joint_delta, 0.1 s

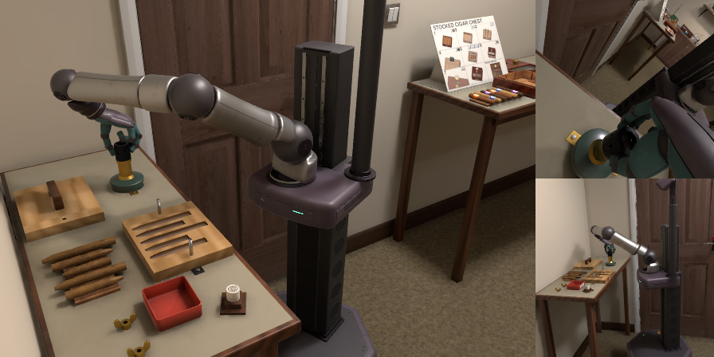R joints 15 57 -72 67 21 107 118, 320 -394 114, 0 0 -100, -95 31 0, 34, tips 15 21 124, 24 70 126, 6 71 125, -10 40 64, -21 39 57. Torso joints 609. Base. Camera 1079 676 674, -71 -53 -47, -59 80 -1

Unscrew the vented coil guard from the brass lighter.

R470484502532466444435484t503536487i498480494m499480493r500500497l501500497 B500500500
